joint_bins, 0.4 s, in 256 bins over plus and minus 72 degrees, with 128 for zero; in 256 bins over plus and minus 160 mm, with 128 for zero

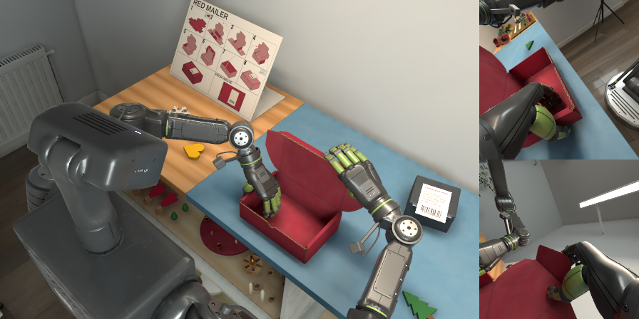R joints 44 31 -27 73 140 -61 -105, 580 -109 1082, 45 82 -35, -21 48 85, 59, tips 15 12 124, 20 87 125, 4 86 125, -13 87 122, -28 89 109. L joints 74 29 -86 81 104 -63 -43, 471 52 882, -13 8 -99, 0 100 8, 48, tips 15 -16 124, 21 -78 125, 4 -79 125, -12 -79 121, -28 -81 109. Torso joints 438. Base. Camera -141 -454 1893, 51 47 -72, 68 -74 0

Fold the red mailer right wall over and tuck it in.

121 125 131 124 131 121 107 182 127 124 128 128 128 128 128 128 128 128 128 128 128 128 128 128 128 128 128 128 128 128 88 128 129 128 128 128 128 128 128 128 128 128 128 128 128 128 128 128 128 128
